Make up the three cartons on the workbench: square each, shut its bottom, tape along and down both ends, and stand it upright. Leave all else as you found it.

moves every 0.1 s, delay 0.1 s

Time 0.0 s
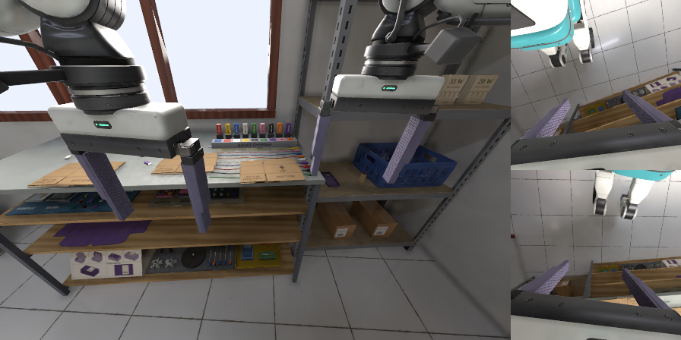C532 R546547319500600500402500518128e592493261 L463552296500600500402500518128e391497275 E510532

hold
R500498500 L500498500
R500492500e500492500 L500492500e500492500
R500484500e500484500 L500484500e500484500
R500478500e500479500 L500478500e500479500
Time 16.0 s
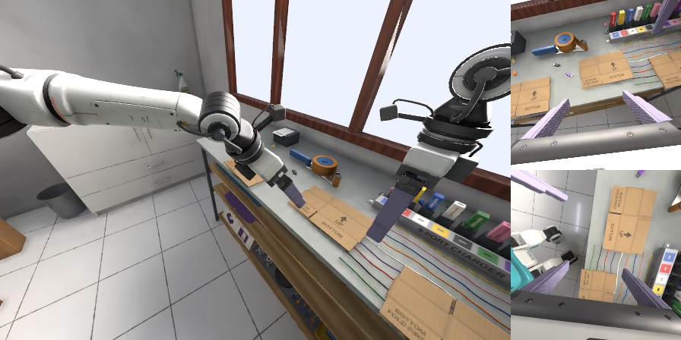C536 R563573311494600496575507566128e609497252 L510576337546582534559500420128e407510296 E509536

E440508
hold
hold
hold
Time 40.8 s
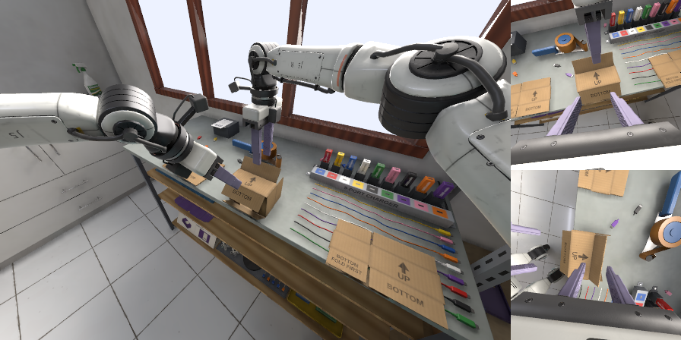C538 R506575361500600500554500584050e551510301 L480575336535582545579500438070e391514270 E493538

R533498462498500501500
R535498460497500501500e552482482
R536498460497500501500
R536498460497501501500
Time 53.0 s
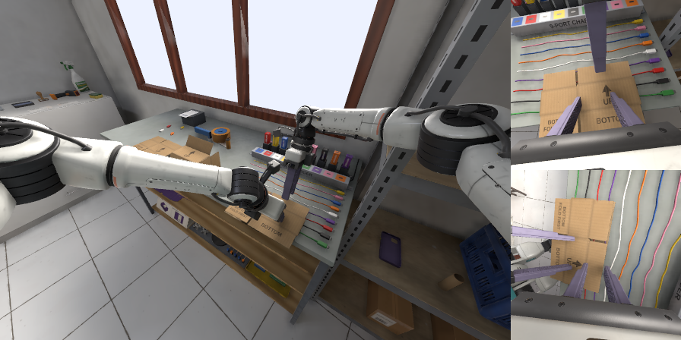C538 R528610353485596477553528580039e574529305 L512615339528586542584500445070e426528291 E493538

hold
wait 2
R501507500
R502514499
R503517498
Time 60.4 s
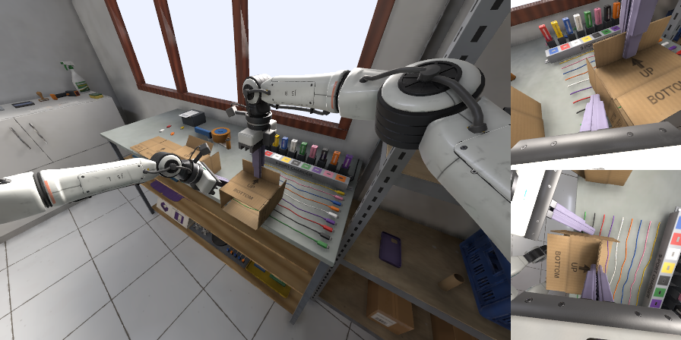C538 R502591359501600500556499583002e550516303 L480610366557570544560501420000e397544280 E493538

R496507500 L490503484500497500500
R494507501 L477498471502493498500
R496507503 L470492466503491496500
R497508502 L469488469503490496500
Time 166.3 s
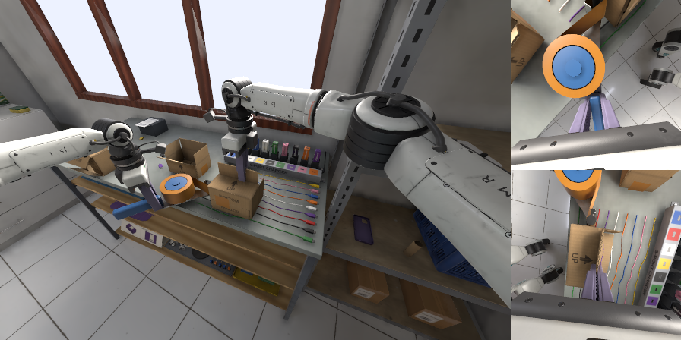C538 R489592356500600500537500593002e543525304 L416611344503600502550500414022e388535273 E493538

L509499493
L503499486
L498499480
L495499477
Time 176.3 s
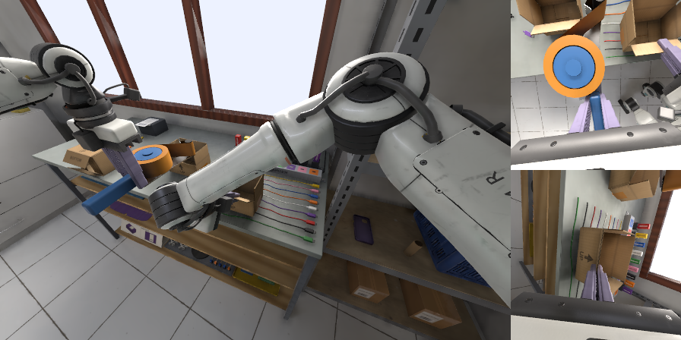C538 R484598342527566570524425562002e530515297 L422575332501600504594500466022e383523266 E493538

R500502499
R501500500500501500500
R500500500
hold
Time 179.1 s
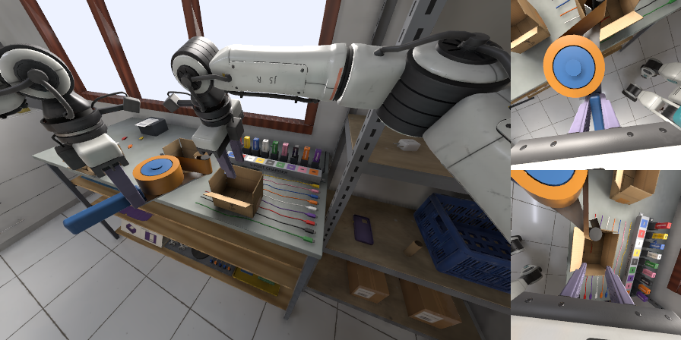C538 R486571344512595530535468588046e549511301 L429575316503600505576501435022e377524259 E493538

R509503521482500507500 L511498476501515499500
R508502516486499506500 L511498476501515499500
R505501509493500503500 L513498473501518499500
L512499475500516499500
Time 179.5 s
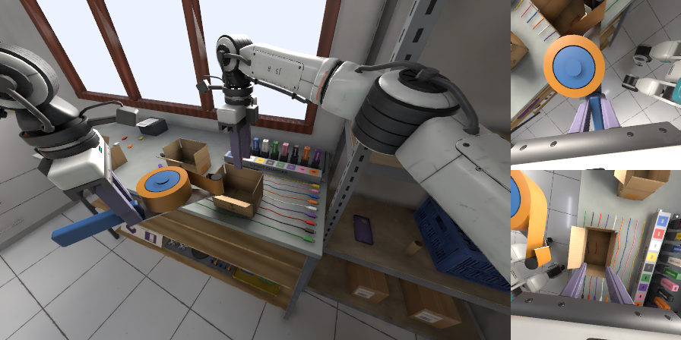C538 R490573353500600500536500593046e545518302 L435575304505600504554501416022e375525255 E493538

R500499500501500500500 L507499486500509499500
hold
hold
hold
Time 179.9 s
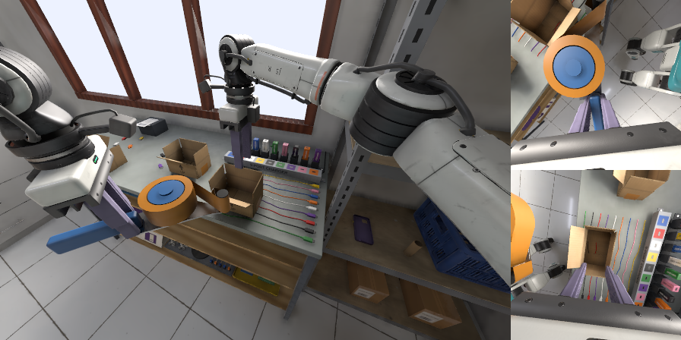C538 R490573353500600500536500593046e544518302 L438575299506600503544500410022e374525254 E493538

B500500502
B500500507
B500500515
B500500525
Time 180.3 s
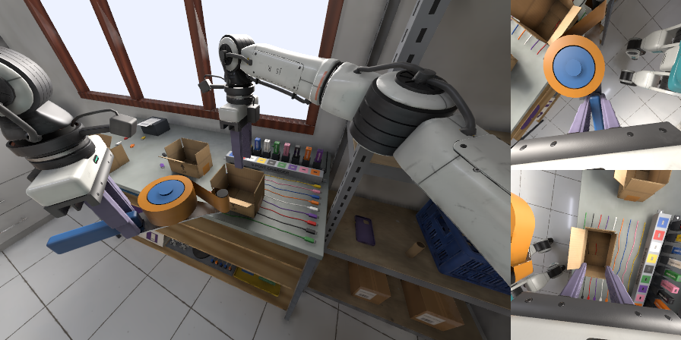C538 R490573353500600500536500593046e544518302 L438575299506600503544500410022e374525254 E493538

R498500499 L499498500 B500500534
B500500542
B500500549
L500499499 B500500557
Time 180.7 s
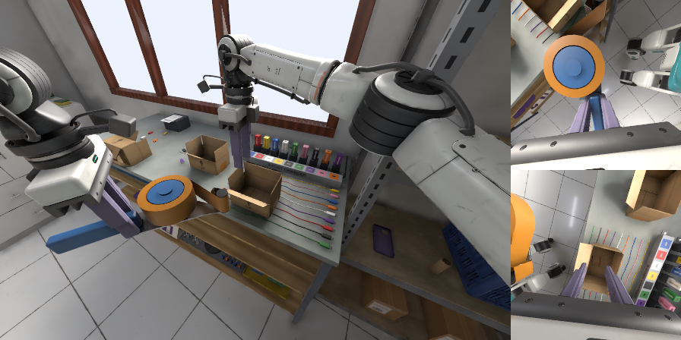C538 R490573353500600500536500593046e543518302 L437575299506600503544500410022e374525254 E493538

B500500563
R499499500 B500500569
L500498500 B500500573
B500500577
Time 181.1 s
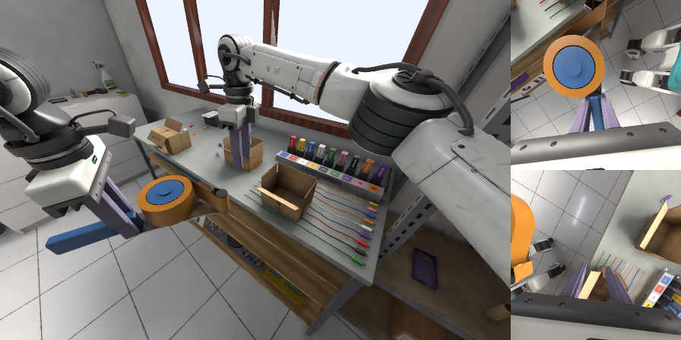C538 R490573353500600500536500593046e543518302 L437575298506600503544500410022e374525254 E493538

B500500579
B500500581
R500500500 L500499500 B500500581
B500500581
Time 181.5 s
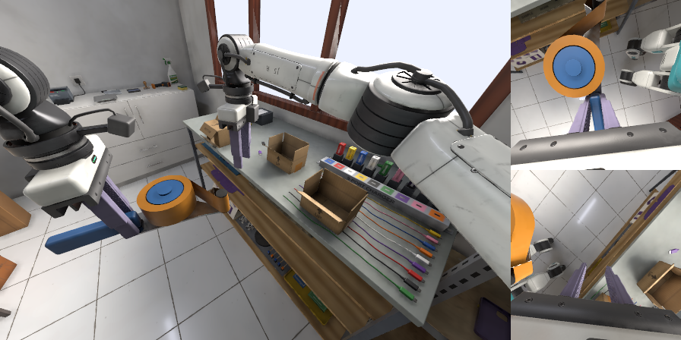C538 R489573353500600500536500593046e546518301 L437575298506600503544500410022e375525258 E493538

B500500579
B500500577
B500500573
B500500568
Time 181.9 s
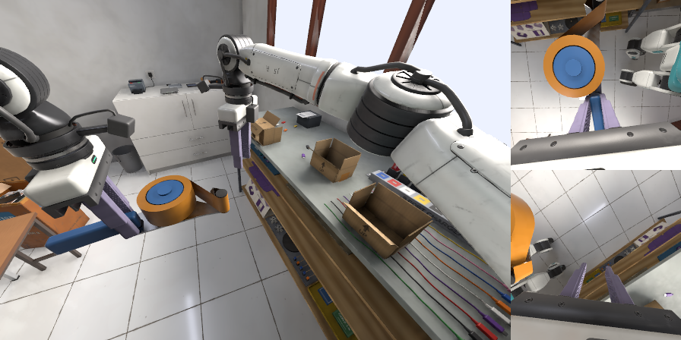C538 R489573353500600500536500593046e543518302 L437575298506600503544500410022e374525254 E493538

B500500562
B500500556
B500500549
B500500541
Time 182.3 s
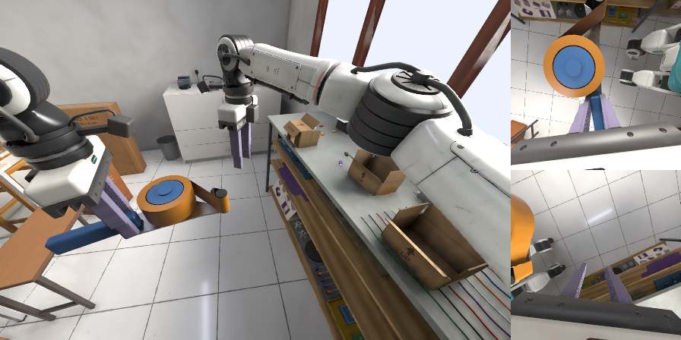C538 R489573353500600500536500593046e545518301 L437575298506600503544500410022e375525256 E493538

R501500500 B500500532
B500500524
L502498501 B500500515
R501500500
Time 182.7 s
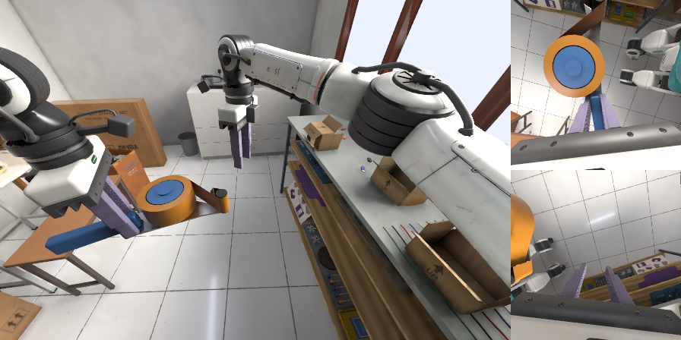C538 R490573353500600500536500593046e544518302 L437575299506600503544500410022e374525255 E493538

hold
hold
hold
hold
B501500500
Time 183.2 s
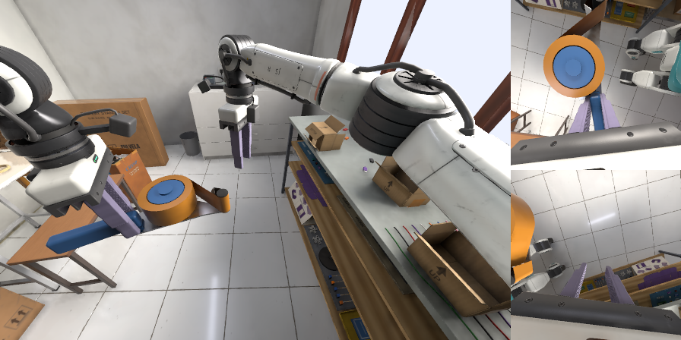C538 R490573354500600500536500593046e544518302 L437575299506600503544500410022e374525254 E493538

B506500500
B513500500
B520500500
B526500500
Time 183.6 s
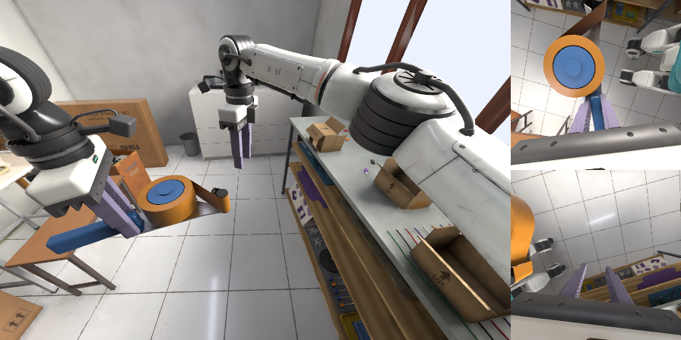C537 R490573354500600501536499593046e544518303 L437575299506600503544500410022e374525255 E493538

B532500501
B538500501
B544500500
B549500500
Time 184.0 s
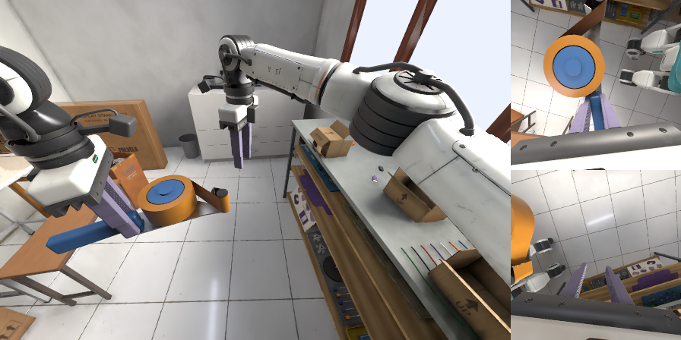C537 R490573354500600501536499593046e544518303 L437575299506600503544500410022e374525254 E493538

B554500501
B558500501
B561500500
B564500500
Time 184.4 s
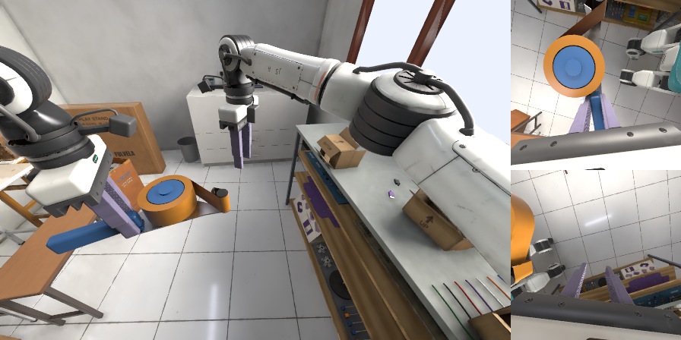C538 R490573354500600501536500593046e544518302 L437575299506600503544500410022e374525254 E493538

B568500501
B570500501
B571500501
B572500500
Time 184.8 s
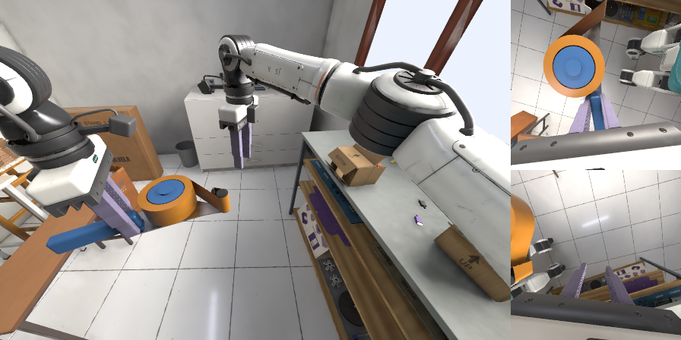C538 R490573353500600500536500593046e544518302 L437575299506600503544500410022e374525254 E493538

B573500500
B572500501
B571500501
B570500501
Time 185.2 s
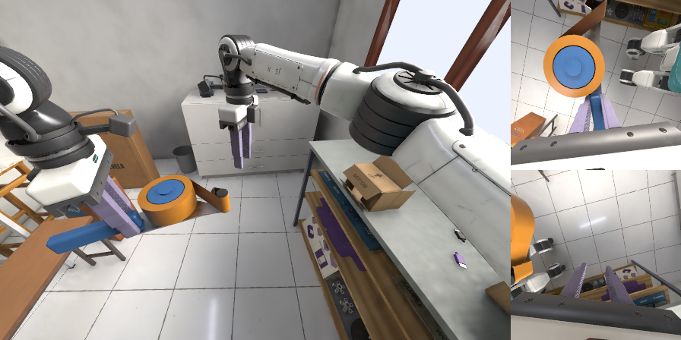C538 R490573353500600500536500593046e544518302 L437575299506600503544500410022e374525254 E493538

B568500500
B565500500
B561500501
B557500501
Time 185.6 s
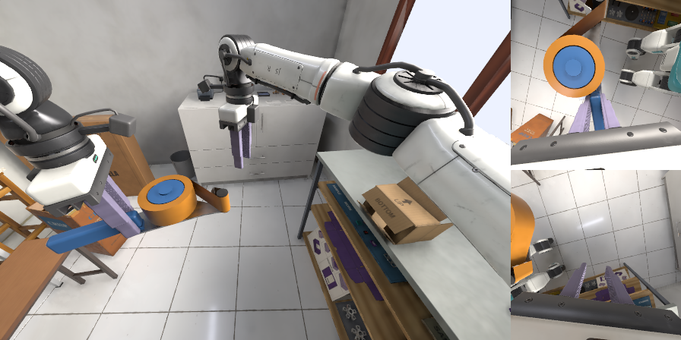C538 R490573353500600500536500593046e544518299 L437575299506600503544500410022e375525251 E493538

B553500500
B549500500
B544500501
B538500501
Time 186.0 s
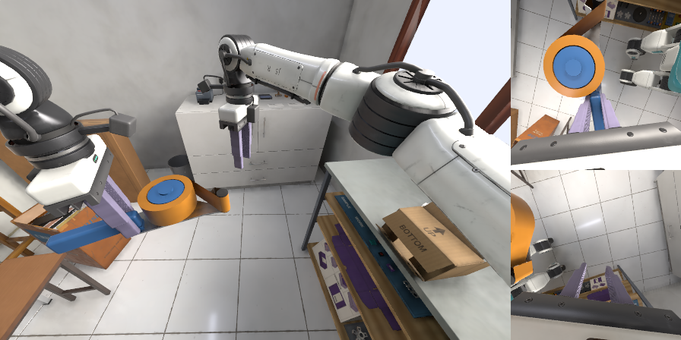C538 R490573353500600500536500593046e544518300 L437575299506600503544500410022e374525252 E493538

B531500500
B525500500
B519500500
B513500500
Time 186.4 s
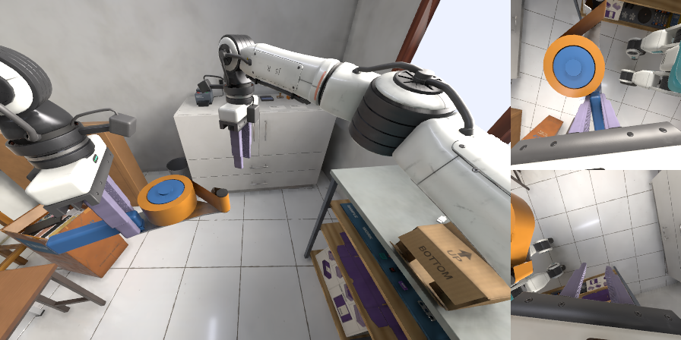C538 R490573353500600500536500593046e544518301 L437575299506600503544500410022e374525253 E493538

B506500500
B501500497
B500500490
B500500481
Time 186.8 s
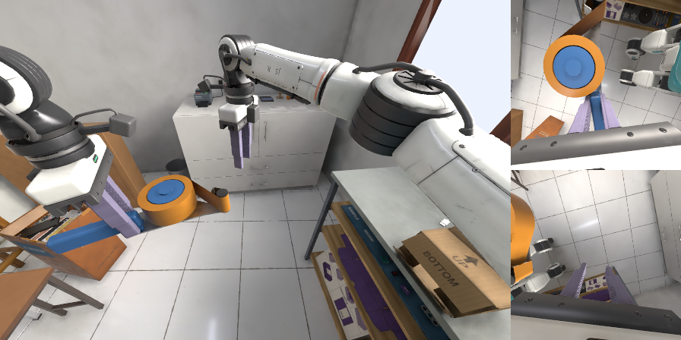C538 R490573353500600500536500593046e543518303 L437575299506600503544500410022e374525254 E493538

B500500472
R502500500 B500500463
B500500455
B501500447
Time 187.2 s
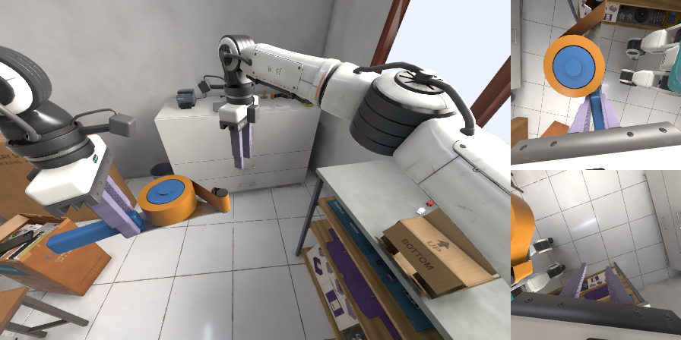C538 R490573353500600501536500593046e542518303 L437575299506600503544500410022e374525252 E493538

L501499501 B501500440
R501500500 B500500435
B499500430
L501498499 B500500425
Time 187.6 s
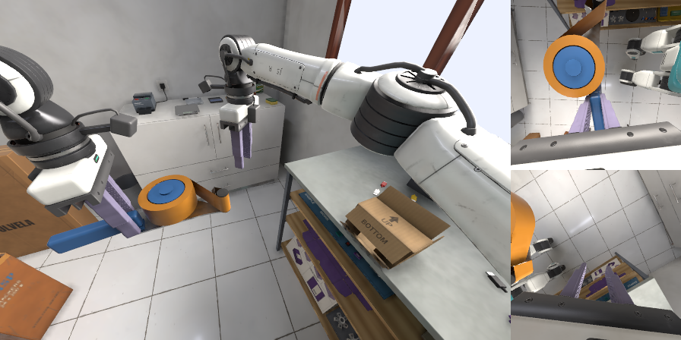C538 R490573353500600500536500593046e542518303 L438575299506600503544500410022e373525251 E493538

L501498500 B500500422
R501500501 B500500420
B500500419
B500500419
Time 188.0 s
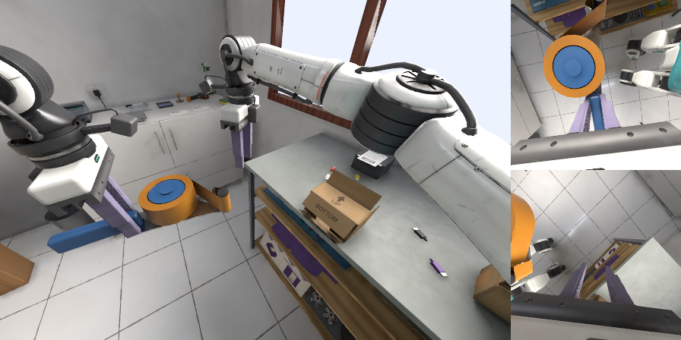C538 R490573354500600500536500593046e544518302 L438575299506600503544500410022e375525254 E493538

B500500420
B500500422
B500500425
B500500429
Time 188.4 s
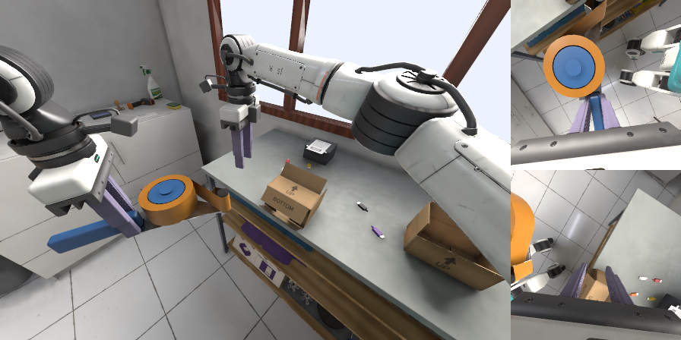C538 R490573354500600500536500593046e542518304 L438575299506600503544500410022e373525251 E493538

B500500433
B500500439
R499500499 B500500446
B500500454
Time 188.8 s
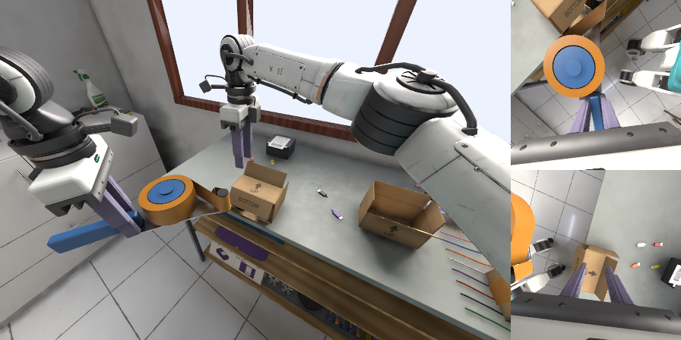C538 R490573354500600500536500593046e542518303 L438575299506600503544500410022e373525252 E493538

B500500462
B500500470
L499499499 B500500479
R499500500 B500500488
